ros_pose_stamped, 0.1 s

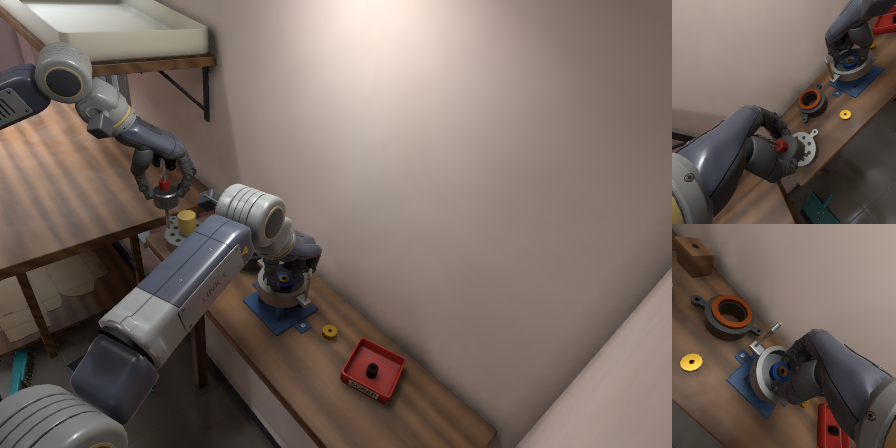R 630 -44 72, 1 0 -100, 97 25 1, 17, tips 14 25 124, 15 69 126, 7 44 64, -10 43 57, -21 41 52. L 540 196 153, 0 0 -100, -97 26 0, 36, tips 15 -20 124, 23 -72 125, 6 -72 125, -10 -42 56, -22 -42 51. Base. Camera 268 -427 587, 63 51 -59, 70 -70 16
right_pose: {position: {x: 0.6300, y: -0.0436, z: 0.0718}, orientation: {x: 0.612, y: 0.791, z: 0.001, w: 0.004}}
right_gripper: {position: 0.0172}
right_thumb: {thumb_x: 0.0144, thumb_y: 0.0246, thumb_z: 0.1241}
right_index: {index_x: 0.0145, index_y: 0.0690, index_z: 0.1256}
right_middle: {middle_x: 0.0065, middle_y: 0.0445, middle_z: 0.0641}
right_ring: {ring_x: -0.0100, ring_y: 0.0428, ring_z: 0.0572}
right_little: {little_x: -0.0214, little_y: 0.0409, little_z: 0.0524}
left_pose: {position: {x: 0.5402, y: 0.1963, z: 0.1526}, orientation: {x: 0.609, y: -0.794, z: 0.001, w: 0.002}}
left_gripper: {position: 0.0364}
left_thumb: {thumb_x: 0.0150, thumb_y: -0.0204, thumb_z: 0.1242}
left_index: {index_x: 0.0235, index_y: -0.0715, index_z: 0.1253}
left_middle: {middle_x: 0.0056, middle_y: -0.0720, middle_z: 0.1252}
left_ring: {ring_x: -0.0097, ring_y: -0.0425, ring_z: 0.0560}
left_little: {little_x: -0.0220, little_y: -0.0419, little_z: 0.0505}
base: {forward: 0.0000, left: 0.0000, turn_left: 0.000}

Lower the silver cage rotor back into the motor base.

right_pose: {position: {x: 0.6297, y: -0.0438, z: 0.0717}, orientation: {x: 0.612, y: 0.791, z: 0.001, w: 0.004}}
right_gripper: {position: 0.0213}
right_thumb: {thumb_x: 0.0143, thumb_y: 0.0215, thumb_z: 0.1241}
right_index: {index_x: 0.0146, index_y: 0.0720, index_z: 0.1249}
right_ring: {ring_x: -0.0101, ring_y: 0.0430, ring_z: 0.0570}
right_little: {little_x: -0.0210, little_y: 0.0409, little_z: 0.0524}
left_pose: {position: {x: 0.5402, y: 0.1961, z: 0.1539}, orientation: {x: 0.609, y: -0.794, z: 0.002, w: 0.001}}
left_gripper: {position: 0.0217}
left_thumb: {thumb_x: 0.0175, thumb_y: -0.0485, thumb_z: 0.1161}
left_index: {index_x: 0.0215, index_y: -0.0573, index_z: 0.1219}
left_middle: {middle_x: 0.0062, middle_y: -0.0574, middle_z: 0.1195}
left_ring: {ring_x: -0.0099, ring_y: -0.0423, ring_z: 0.0563}
left_little: {little_x: -0.0215, little_y: -0.0415, little_z: 0.0508}
base: {forward: 0.0001, left: -0.0002, turn_left: 0.000}
